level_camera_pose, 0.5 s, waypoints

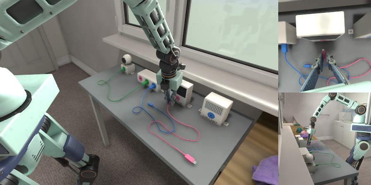R 129 523 598, 12 98 17, 81 0 -58, 12. Base. Camera 578, -3 61 79, 100 5 0
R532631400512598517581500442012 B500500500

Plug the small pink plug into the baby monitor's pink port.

R534632402515598514567500426000
